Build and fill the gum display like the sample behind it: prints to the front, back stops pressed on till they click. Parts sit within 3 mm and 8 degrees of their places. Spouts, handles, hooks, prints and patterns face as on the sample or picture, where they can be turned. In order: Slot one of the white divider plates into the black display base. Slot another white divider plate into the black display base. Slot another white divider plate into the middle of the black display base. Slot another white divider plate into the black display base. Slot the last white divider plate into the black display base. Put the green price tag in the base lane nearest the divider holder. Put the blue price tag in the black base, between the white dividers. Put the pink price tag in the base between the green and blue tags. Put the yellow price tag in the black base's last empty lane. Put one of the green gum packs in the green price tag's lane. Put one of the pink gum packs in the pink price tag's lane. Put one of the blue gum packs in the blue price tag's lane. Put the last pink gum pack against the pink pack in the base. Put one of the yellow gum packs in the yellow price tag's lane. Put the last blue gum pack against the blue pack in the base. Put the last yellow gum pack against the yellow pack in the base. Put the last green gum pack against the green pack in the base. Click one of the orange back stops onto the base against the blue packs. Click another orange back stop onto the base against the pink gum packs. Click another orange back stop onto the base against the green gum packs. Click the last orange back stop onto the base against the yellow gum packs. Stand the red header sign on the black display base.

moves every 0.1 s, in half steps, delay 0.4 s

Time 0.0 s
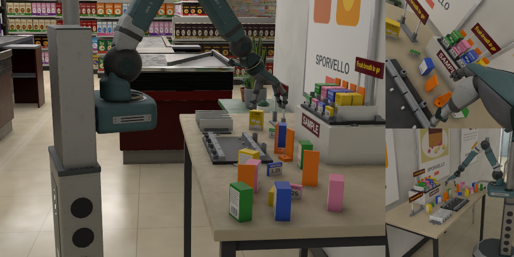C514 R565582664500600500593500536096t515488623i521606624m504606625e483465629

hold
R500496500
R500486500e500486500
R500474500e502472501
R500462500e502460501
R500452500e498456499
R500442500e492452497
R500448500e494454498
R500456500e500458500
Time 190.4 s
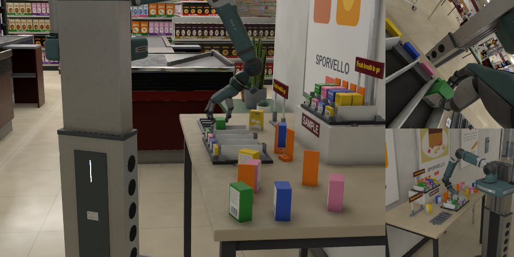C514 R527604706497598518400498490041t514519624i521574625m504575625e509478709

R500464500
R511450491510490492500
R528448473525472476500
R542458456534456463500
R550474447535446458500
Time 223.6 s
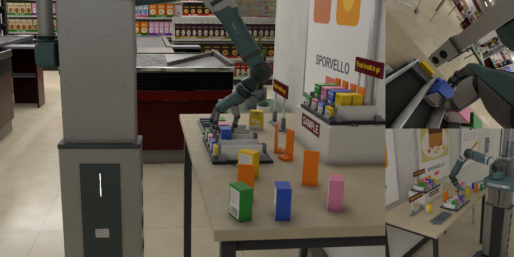C514 R530604670498598517400500493033t515521624i521569626m504570625e505482675

Rt500499500i500504500m500502500
Rm500502500
hold
hold
R500490500
R500474500
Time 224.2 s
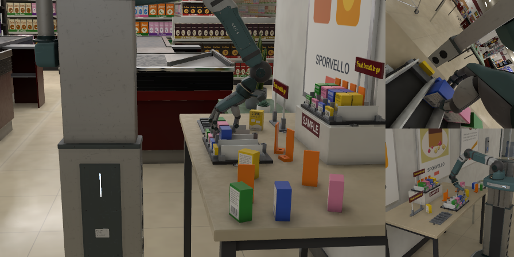C514 R530604670498599517400500493043t515517624i521575626m504575625e505482675

R502454501
R501438503
R501440503
R499452502
R500470500
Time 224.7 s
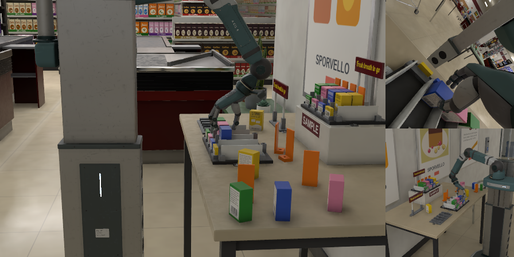C514 R530599670499599517400500493044t515518624i521576626m504577625e504478676

hold
R500498500
hold
hold
B498500499
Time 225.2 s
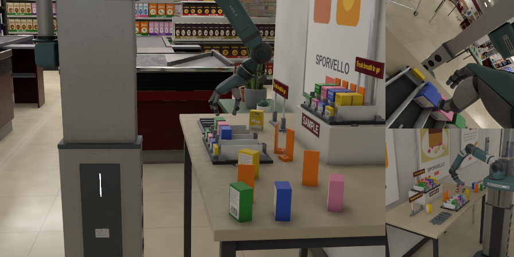C514 R530589671498599517400500493044t515517624i521576626m504577625e501470676

B491500496
B480500492
B469500487
B460501483
B452501479
B445501478
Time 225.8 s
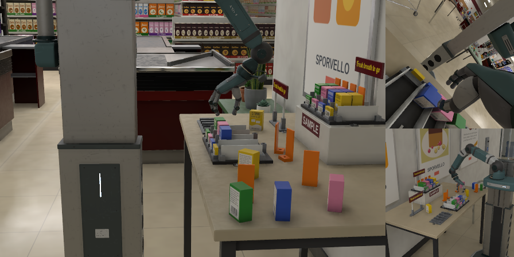C514 R531589668498599517400500493044t515517624i521576626m504577625e502470672

B439501476
B434502473
B431502471
B430502472
B431502473
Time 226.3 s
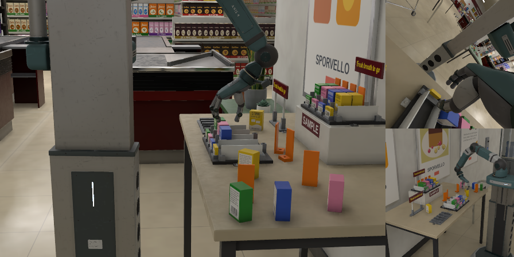C514 R530589632500599517400500501044t515518624i521576626m504577625e501470640

B434502474
B438502475
B444501478
B450501481
B458501483
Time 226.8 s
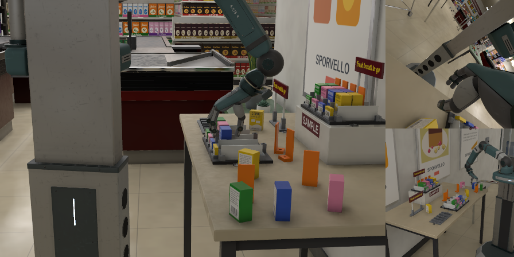C514 R525589588501599517401500511044t515517624i521576626m504577625e497470595

B467501486
B477500492
B488500497
hold
hold
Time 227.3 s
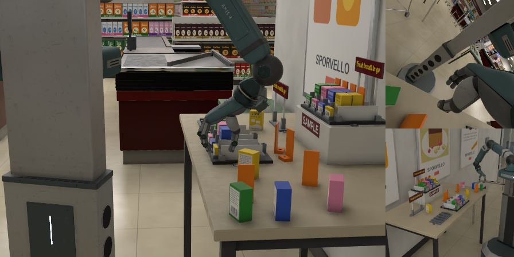C514 R518589553503598517402500519044t515517624i521576626m504577625e491470565

hold
hold
hold
hold
hold
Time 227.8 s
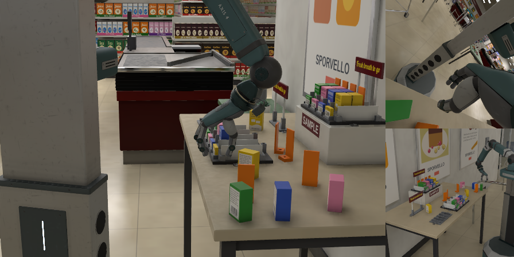C514 R517589549503599517402500519044t515517624i521576626m504577625e490470562

R511500498504490491500t500499500i500501500m500501500
R526500493511476481500
R540500491516462469500
R551502488518450462500
R558502488516442458500
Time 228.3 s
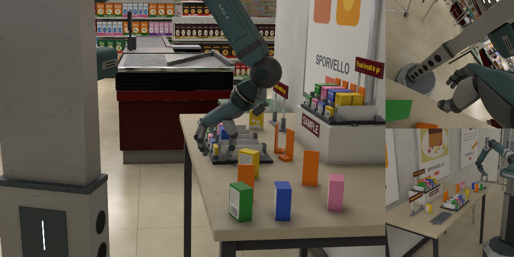C514 R517589549503598517402500519044t515517624i521576626m504577625e490469562

R561502488514438457500
R562502491510436459500
R563502492507434461500
R563502492503434463500
R562502493500434464500
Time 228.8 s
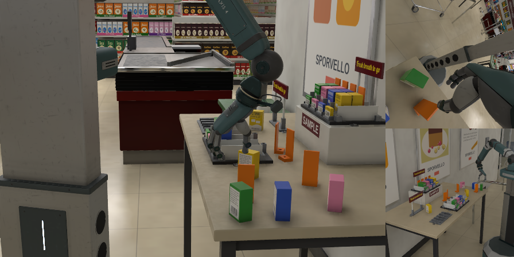C514 R530589547522590537407531480046t515517624i521577626m504577625e489467562

R565502495496432466500
R566504498493430467500
R563504499491430470500
R563504499487432472500
R565502503484430473500
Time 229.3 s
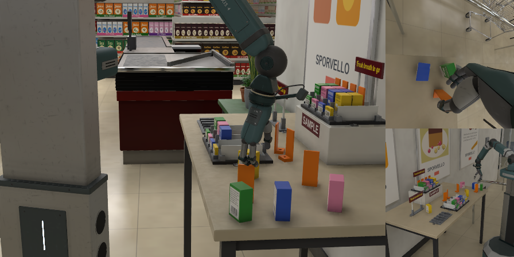C514 R547589545522580555449558436046t515517624i521577626m504577625e489468563

R566504505482430473500
R565504507478432476500
R562504508475434476500
R563506510472432477500
R562508512468434479500
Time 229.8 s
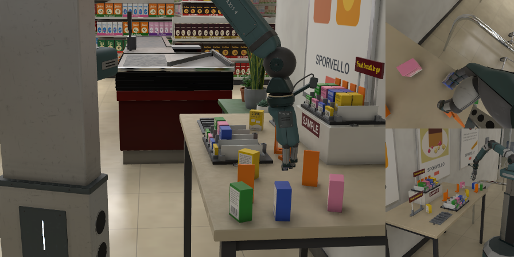C514 R565590546504584554521553418046t515517624i521577626m504577625e492473564

R562512515467436481500
R562512515464436481500
R558516514463440480500
R552522515464446481500
R541528515471460486500
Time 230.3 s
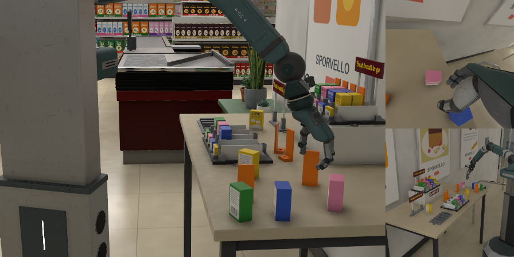C514 R582592547494595530575524438046t515517624i521577626m504577625e496480568

R525528509479474491500
R511518505491488496500
R503508502497496498500
hold
R499500502
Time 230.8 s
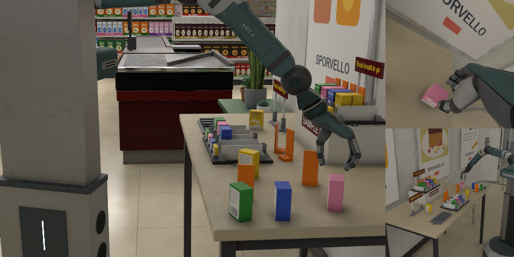C514 R594598549501600500596499473046t515517624i521577626m504577625e499490571

hold
hold
hold
hold
R498512499
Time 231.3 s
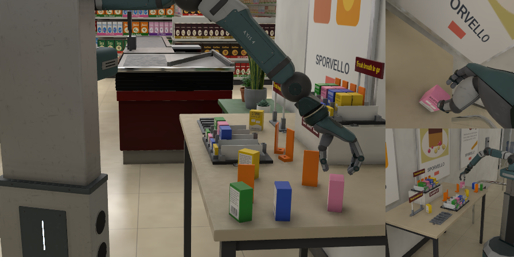C514 R595599549502600499597498474046t515517624i521577626m504577625e499491572

R496524499502502501500
R496534499
R498534499
R500522500
R500508500
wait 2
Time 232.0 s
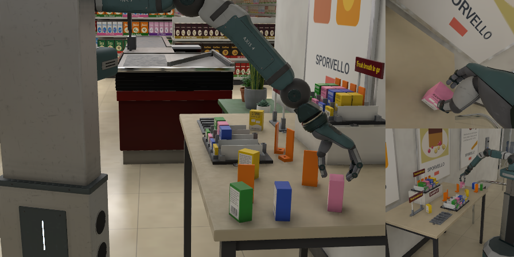C514 R594606549501600500596499474046t515517624i521577626m504577625e500496571

Rt500505500i500495500m500495500
hold
Rt500505500i500494500m500495500
Rt500504500i500494500m500495500
Rt500504500i500494500m500495500
Rt500499500i500499500m500495500
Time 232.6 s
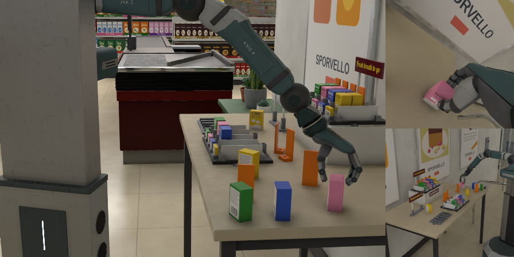C514 R594606549501600500596499474039t515520624i521574626m504574625e500497571

Rt500502499i500498499m500500499
Rt500507498i500496498m500500499
Rt500510498i500494499m500500499
Rm500498500
R500496500
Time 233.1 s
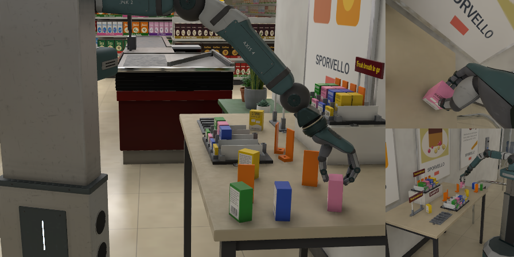C514 R594606549501600500596499474034t515521624i521569625m504570625e500497571

R500476500t501507499
R500450500
R500420500
R497402501
R484398506501500503500
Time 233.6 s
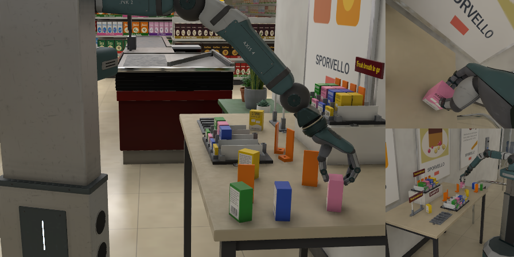C514 R594603549501600500596499474032t515523624i522569626m504570625e500495571

R464406514502500508500
R436428524503498514500
R414454532505498518500
R403476534506500521500
R407488532506500521500
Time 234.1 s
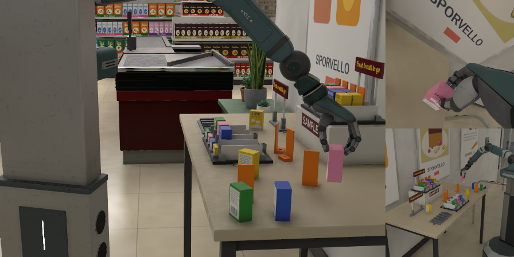C514 R589579551498600500596502474032t515523624i522569626m504570625e495473573

R426496525505498518500
R447500518503498514500
R472502510
hold
hold
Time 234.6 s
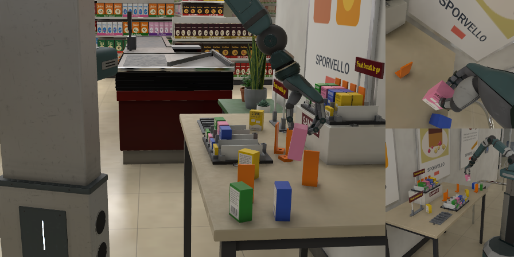C514 R566574559483598504595517475032t515523624i522569626m504570625e487455576

hold
B502500501
B510500505
B521500510
Rt502507499 B532500516
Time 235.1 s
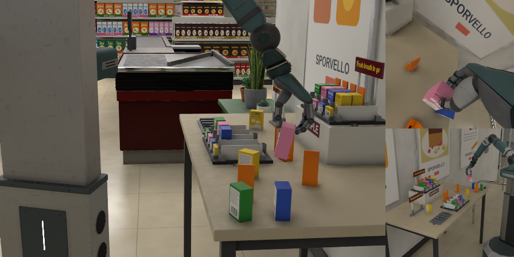C514 R564575560481598504595519476032t515523624i522569626m504570625e486454576

B542501521
B550501525
R499498502 B557501527
B562502529
B567502533
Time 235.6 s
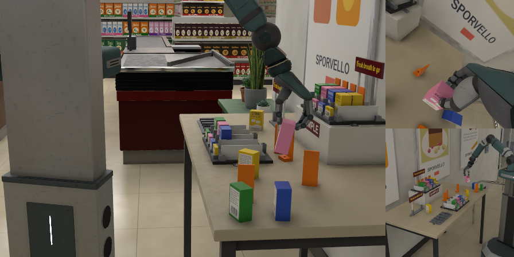C514 R567575578481598504596519480032t516522624i522569626m504570625e489454591

B569502532
B568502531
B566502531
B563502529
B558502527
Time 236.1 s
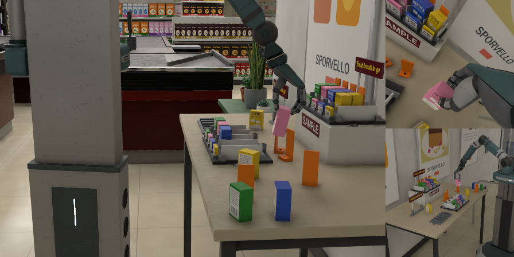C514 R573575634481598501598519492032t516522624i522569626m504570625e493454632

B550501524
B542501519
R501500496 B532501514
B522501510
B510500504
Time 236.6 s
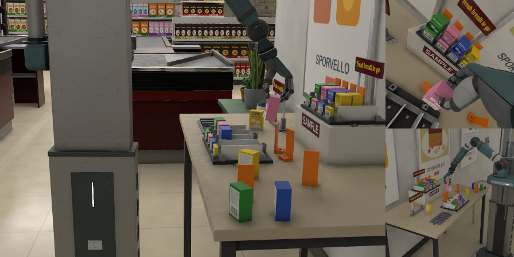C514 R572575677481598499598519501032t516522624i522569626m504570625e493454672

R499498497
hold
hold
hold
hold
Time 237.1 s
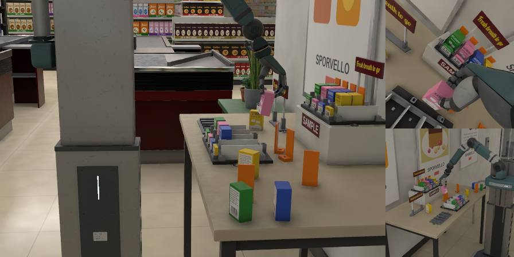C514 R571575691481598499598519504032t516522624i522569626m504570625e492454684

hold
R478500497
R452502499500498500500
R425506501498496499500
R407516498497496501500
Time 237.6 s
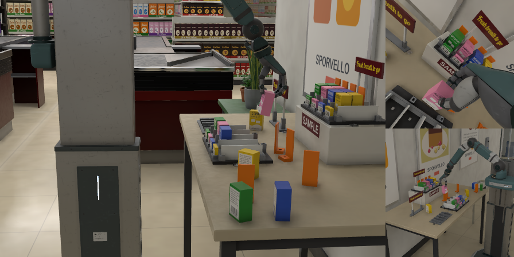C514 R571575690481598499598519504032t516522624i522569626m504570625e492454684

R411538496499496502500t500507499m500498499
R429558498499496502500
R458560501
R483548501
R496526499
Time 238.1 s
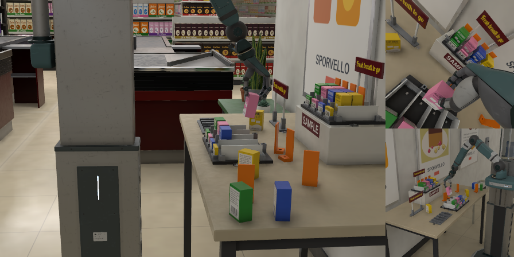C514 R552579690481598497598519507032t516522624i522569626m504570625e487448684

hold
hold
hold
hold
hold
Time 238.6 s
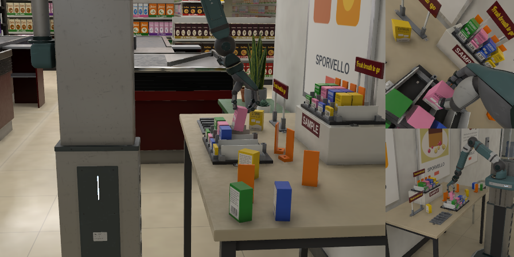C514 R547589690481598497598520507032t516522624i522569626m504570625e491452684

hold
R500512500
R497526501500502500500
R493538500
R491542499
R489540498
R491534499
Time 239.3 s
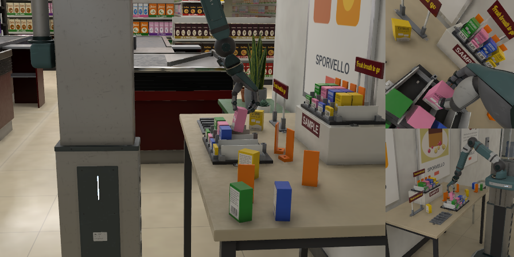C514 R547593690480598497598520507032t516522624i522569626m504570625e492454684

R491528499
R493520500
R496512499
hold
hold
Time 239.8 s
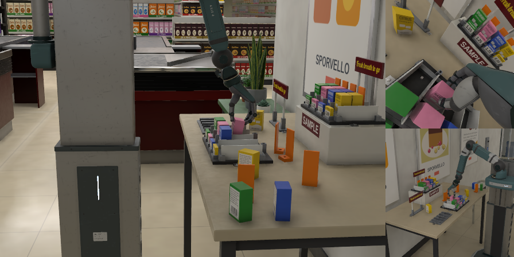C514 R544601690480598497598520507032t516522624i522569626m504570625e496461684

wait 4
Rt500504499i499497499m500499499
Rt499500500i500499500m500499500
Rt500498500i500502500m500502500
Rt500496500i500504500m500504500
hold
hold
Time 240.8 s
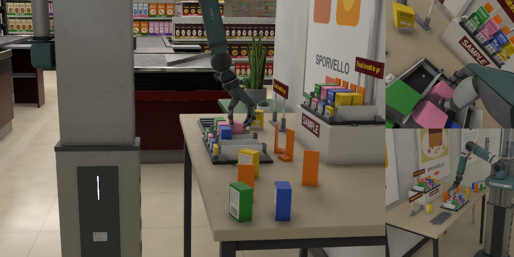C514 R544603690480598497598520507033t515522624i521569626m504570625e497463684

hold
hold
R496500499
R490498501
R488496499
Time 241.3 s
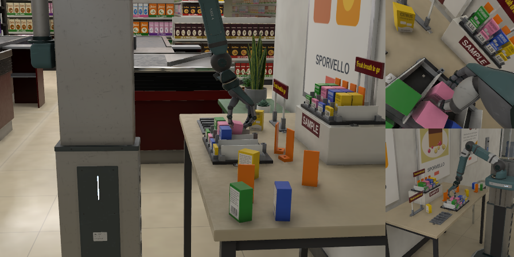C514 R544603690480598497598520507041t515518624i521573626m504574625e497463684

R490494501
R493494500
R496492499
R498490499
R498488499
R498482499
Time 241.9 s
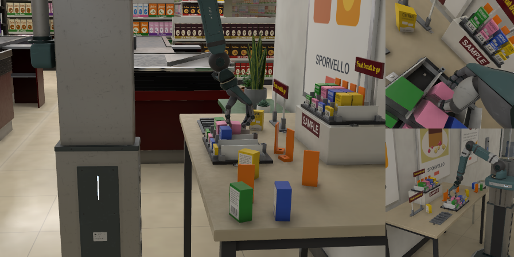C514 R542602690481598497598520507041t515518624i521573626m504574625e496461684

R499476502t500501500i500502500
R499478502
Ri500501500
Rt500501500
hold
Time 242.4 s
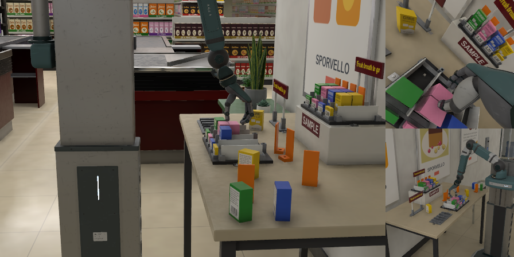C514 R541598689481598497598520507041t515518624i521573626m504574625e494457684

hold
R512500518496488495500t500497500i500503499m500503500
R527498539492474490500i500503499
R542496564487460484500i500502500
R549496581484450480500t500499500
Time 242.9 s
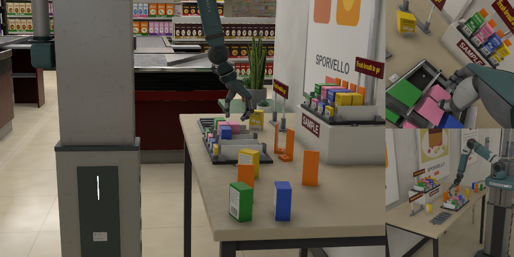C514 R541596689480598497598520507040t515519624i521575626m504574625e493456684

R551496594482446476500
R547496599483446475500
R542494603483448472500
R538496605483450472500
R533498606482452473500
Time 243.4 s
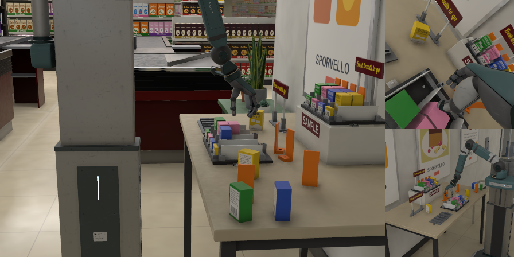C514 R551596703496598483593510536046t515516624i521577625m504577625e494460694

R529498608482454473500
R525500608483456472500
R520504607484458470500
R514508605486460471500
R510512598486464474500
